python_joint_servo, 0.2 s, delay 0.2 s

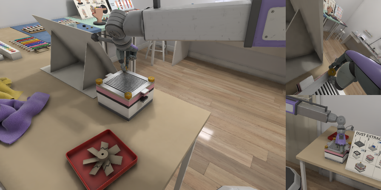R joints -6 80 224 -37 -72 83, 798 -25 876, 0 0 -100, 38 -93 0, 15, tips 9 32 121, 25 61 123, 5 63 122, -8 28 65, -17 31 57. Torso joints 695. Base. Camera 391 517 1216, 40 -71 -58, -85 -52 5
arm.servo_j([-0.103, 1.403, 0.224, -0.651, -1.264, 1.443])
arm.gripper.move(0.015)
arm.move_thumb(0.009, 0.032, 0.121)
arm.move_index(0.025, 0.061, 0.123)
arm.move_middle(0.005, 0.063, 0.122)
arm.move_ring(-0.008, 0.028, 0.065)
arm.move_little(-0.017, 0.031, 0.057)
torso.move(0.695)
base.move(0.000, 0.000, 0.000)

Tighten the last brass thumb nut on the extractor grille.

arm.servo_j([-0.092, 1.400, 0.209, -0.635, -1.173, 1.316])
arm.gripper.move(0.001)
arm.move_thumb(0.011, 0.037, 0.120)
arm.move_index(0.024, 0.059, 0.122)
arm.move_middle(0.005, 0.061, 0.121)
arm.move_ring(-0.008, 0.029, 0.064)
